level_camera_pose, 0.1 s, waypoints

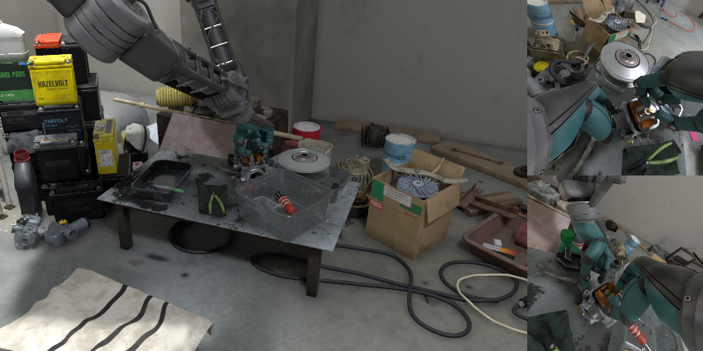R -16 539 1137, 0 100 0, 73 0 69, 4, tips 18 33 106, 18 61 108, 6 43 74, -10 40 66. L -30 580 1189, -25 66 -71, -88 -46 -11, 18, tips 16 -24 124, 15 -68 125, 6 -44 69, -10 -41 61. Base. Camera 639, 1 46 89, 100 -2 0
R496635534500600500573500569004t500500500i500500500m500500500r500500500 L493645547475566429412454489018t500500500i500500500m500500500r500500500 B500500500

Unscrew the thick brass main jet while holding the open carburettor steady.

R496635534501600499599499510003m500499499 L492645548475566429412454489003t499496499i501504499
